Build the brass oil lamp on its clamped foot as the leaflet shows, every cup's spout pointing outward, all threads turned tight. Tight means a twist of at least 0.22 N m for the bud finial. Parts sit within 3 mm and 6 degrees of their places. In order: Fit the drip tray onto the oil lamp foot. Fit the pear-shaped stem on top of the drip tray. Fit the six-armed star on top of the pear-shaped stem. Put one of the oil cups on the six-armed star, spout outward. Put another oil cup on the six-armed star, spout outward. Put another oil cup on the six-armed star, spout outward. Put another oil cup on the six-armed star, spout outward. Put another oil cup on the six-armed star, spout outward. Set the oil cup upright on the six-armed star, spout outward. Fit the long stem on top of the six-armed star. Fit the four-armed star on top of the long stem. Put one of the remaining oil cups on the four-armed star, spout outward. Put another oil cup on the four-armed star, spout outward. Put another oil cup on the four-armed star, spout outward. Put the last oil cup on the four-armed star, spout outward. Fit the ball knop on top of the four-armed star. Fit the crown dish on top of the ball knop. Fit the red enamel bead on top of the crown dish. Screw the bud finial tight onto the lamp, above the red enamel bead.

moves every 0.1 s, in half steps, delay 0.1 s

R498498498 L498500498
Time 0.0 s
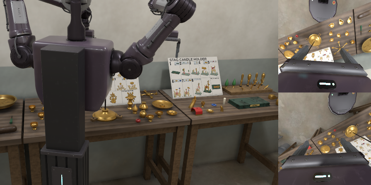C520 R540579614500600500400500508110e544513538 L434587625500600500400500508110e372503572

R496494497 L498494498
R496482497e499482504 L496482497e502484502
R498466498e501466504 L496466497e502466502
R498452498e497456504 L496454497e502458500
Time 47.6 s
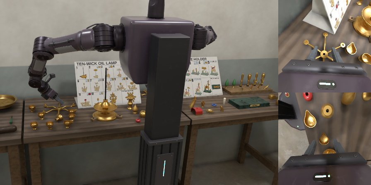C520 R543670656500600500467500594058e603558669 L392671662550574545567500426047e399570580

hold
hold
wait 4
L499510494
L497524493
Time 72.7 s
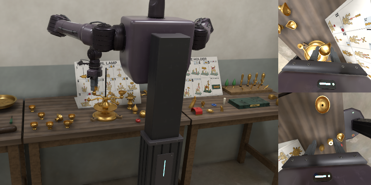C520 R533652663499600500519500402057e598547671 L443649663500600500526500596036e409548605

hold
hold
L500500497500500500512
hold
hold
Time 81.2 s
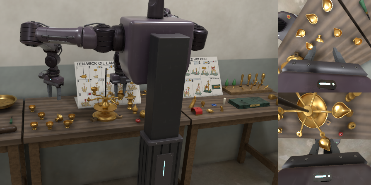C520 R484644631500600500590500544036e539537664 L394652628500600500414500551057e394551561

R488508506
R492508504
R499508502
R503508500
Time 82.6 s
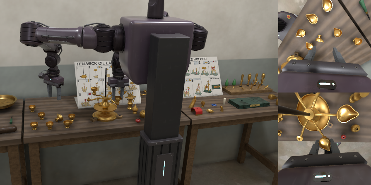C520 R481650632500600499590500544036e537541663 L394652628500600500414500551057e394551561

hold
hold
hold
R503490500 L499500492500496500500
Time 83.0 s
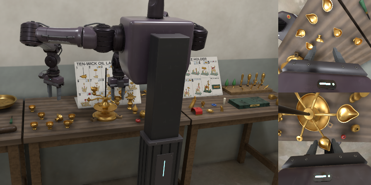C520 R481650632500600499590500544048e537541663 L394652628500600500414500551057e394551561

R503472500 L492506480500488500500
R510462507 L482514463502476501500
R526466521 L472522443502464501500
R550476543 L460530422500452500500
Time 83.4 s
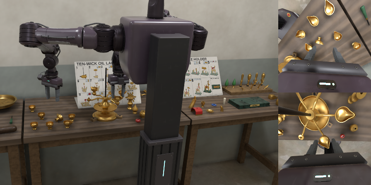C520 R482645633500600499590500544048e539538664 L391654624500600500410500543057e394552557

R574486565 L450538408500440500500
R589500581500500500508e595478529 L452542406499440502500
R596512589 L456540417499448502500
R597522592 L467536439500460500500
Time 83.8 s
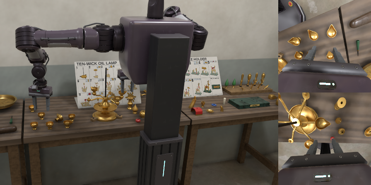C520 R496642646500600499590501544048e556533670 L381662605500600500400500502057e396554543

R595530590 L483534466500478500500
R589530586 L493524485502492501500
R582528578e579526503 L501510496
R568522563e570540501
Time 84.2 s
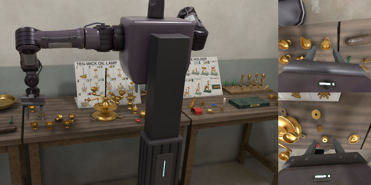C520 R517648666500600499590501544056e577534673 L376670596500600500402500482057e397554541

R549516542e547534499 L504498498500500500500
R528510523
hold
R502498501
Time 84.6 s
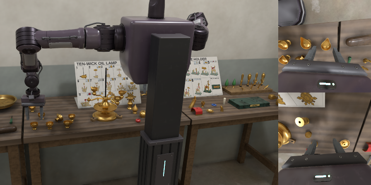C520 R528652677500600499590501544056e589540672 L376670596500600500402500482057e397554541

L501498498
hold
R504500498
hold
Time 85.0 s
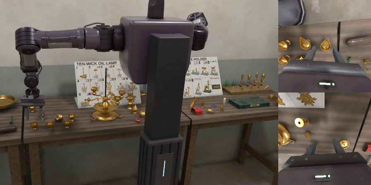C520 R528652677500600499590500544056e589540672 L376670596500600500402500482057e397554541

L504496501
R502498497
hold
hold
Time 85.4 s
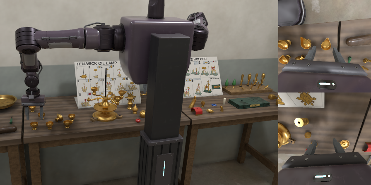C520 R528652677500600499590500544056e589540672 L376670596500600500402500482057e397554541

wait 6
L501500498
hold
hold
hold
L500502497500504500500
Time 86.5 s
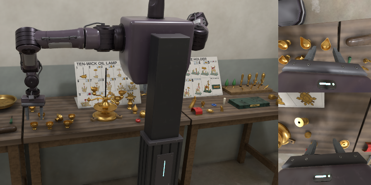C520 R528652677500600499590500544056e589540672 L376670596500600500402500482057e397554541

L496510495500510500500
L496520495499512502500
L498524496499510502500
L498524499500506500500
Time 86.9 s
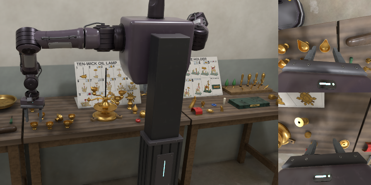C520 R528652677500600499590500544056e589540672 L375674595499600500401499489057e396555542

L501522498
L503516500
L502512497
hold
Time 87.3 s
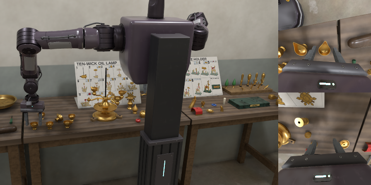C520 R528652677500600499590500544056e589540672 L374679595500600499400500491057e396556546

L503500500
L503498500500500500473
hold
L501498498
hold
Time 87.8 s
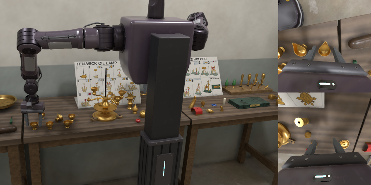C520 R528652677500600499590500544056e589540672 L375679595500600499400500491057e396556547

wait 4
L503498500
hold
hold
L507480500
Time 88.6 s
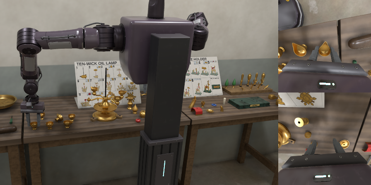C520 R528652677500600499590500544056e589540672 L375679595500600499400500491039e396556547

L516460504500502500500
L546446515500504500500
L578442529500508500500
L602446539500510500500
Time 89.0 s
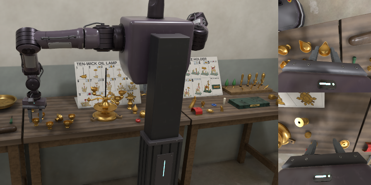C520 R528652677500600499590500544056e589540672 L379672597500600500400500492039e396555542

L615452543500510500500
L619456546500510500500
L624456547500512500500e487498552
L624456547498512499500e486492571
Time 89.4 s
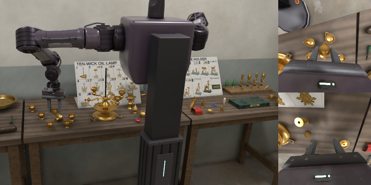C520 R528652677500600499590500544056e589540672 L403661607499600500400499500039e396554543

L624454547498510499500e489494588
L625456545500510500500e495494603
L623456544500512500500e501494612
L615458543500512497500e513490615
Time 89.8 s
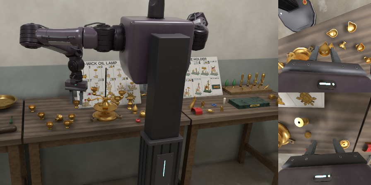C520 R528652677500600499590500544056e589540672 L430652617499600500400499508039e394553561

L604464537500510497500e520488610
L578472529500506500500e525484589
L550482516500504500500e522480562
L523492506e512480531
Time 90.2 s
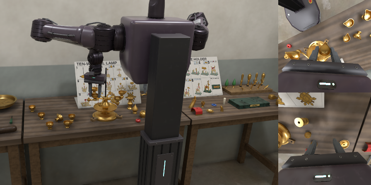C520 R528652677500600499590500544056e589540672 L452644626499600499401499516039e398550584

L506498499e503494507
L501498498
hold
hold
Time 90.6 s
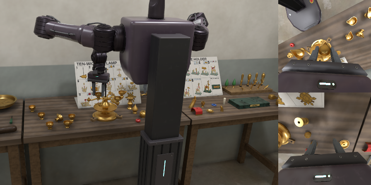C520 R528652677500600499590500544056e589540672 L455643627500600500401500517039e399548588

hold
hold
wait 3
L500498497
L500500497
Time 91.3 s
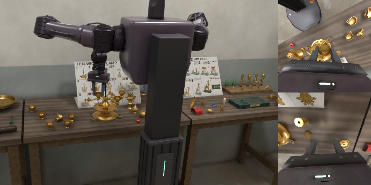C520 R528652677500600499590500544056e589540672 L455643627500600500401500517039e399548588

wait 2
L501498498
hold
L507500493
L516504484
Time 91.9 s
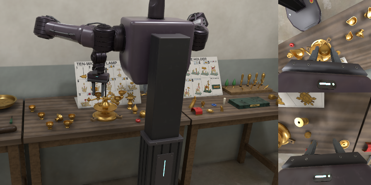C520 R528652677500600499590500544056e589540672 L455644627500600500401500516039e399548587

L520508480
L517510483
L510510490
L503508495
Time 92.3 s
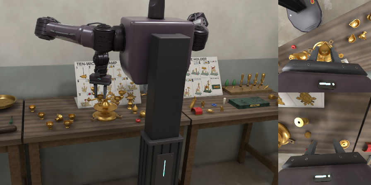C520 R528652677500600499590500544056e589540672 L458646623500600500401500517039e400549589

L501508498
L501510498
L501510498
L501512498
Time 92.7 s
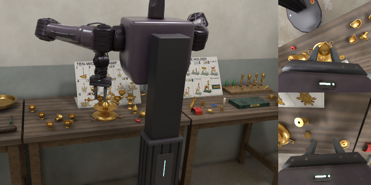C520 R528652677500600499590500544056e589540672 L458648623500600500401500516039e400551589

L501510498
hold
hold
L501500498500500500510
L501500498500500500509
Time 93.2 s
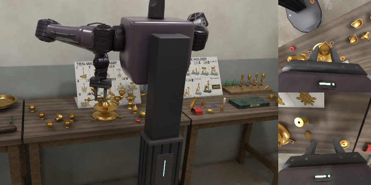C520 R528652677500600499590500544056e589540672 L458650623500600500401500517039e400552590

hold
hold
L501496498
L501484498
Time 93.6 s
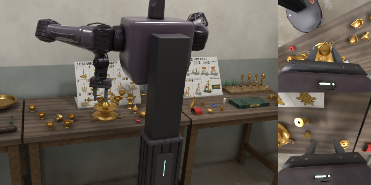C520 R528652677500600499590500544056e589540672 L458650623500600499401500517048e400552590

L498470499
L487464501
L469464502
L439474506
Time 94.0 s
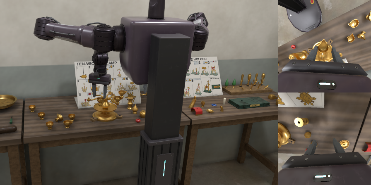C520 R528652677500600499590500544056e589540672 L456644624500600500401500517048e399549587

L414490510500502500500e482490436
L401518511e484502437
L401546508500504500509e489512450
L411572508502506501500e494520474
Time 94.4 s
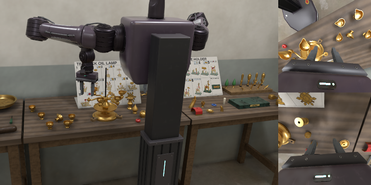C520 R528652677500600499590500544056e589540672 L437645626500600500402500518048e395548574

L422586506e497522493
L439586503502504501500
L456574503502504501500
L474556501
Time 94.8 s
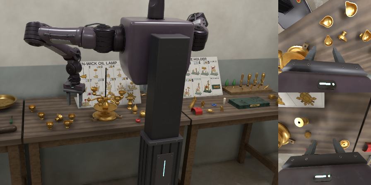C520 R528652677500600499590500544056e589540672 L420663627500600500402500521057e395553570

L488538499
L498518499
L501504498500502500500
hold
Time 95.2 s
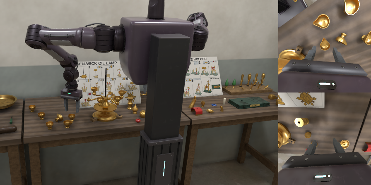C520 R528652677500600499590500544056e589540672 L418670627500600500402500522057e395556572

L503496500
hold
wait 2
L506498499
hold
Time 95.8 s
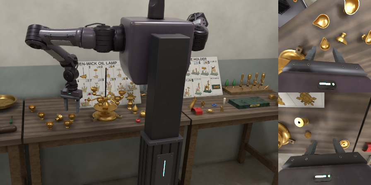C520 R528652677500600499590500544056e589540672 L418670628500600500403500523057e395556572

L503498500
hold
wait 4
L499510494
L496522492
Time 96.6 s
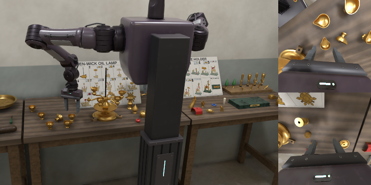C520 R528652677500600499590500544056e589540672 L418670628500600500403500523057e395556572

L496530495
L500532497500500503500
L501526498
L501518498
